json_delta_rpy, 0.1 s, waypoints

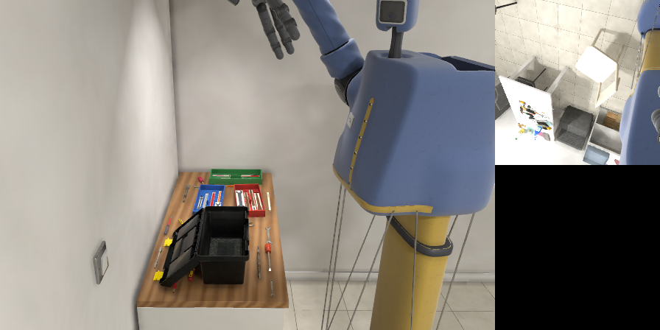R 470 277 934, -40 36 -84, -11 -93 -34, 152, tips 0 -92 177, 15 90 178, -15 90 178. Base. Camera 718 1294 1061, -14 -91 -39, -99 15 1

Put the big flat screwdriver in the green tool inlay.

{"arm": {"position": {"x": 35.4, "y": -34.5, "z": -36.9}, "rotation": {"roll": -8.5, "pitch": 5.6, "yaw": -20.0}, "thumb": {"thumb_x": 0.0, "thumb_y": 0.1, "thumb_z": 0.0}, "index": {"index_x": 0.0, "index_y": -0.1, "index_z": 0.0}, "middle": {"middle_x": 0.0, "middle_y": -0.1, "middle_z": 0.0}}, "base": {"forward": 0.2, "left": 0.1, "turn_left": 0.0}}
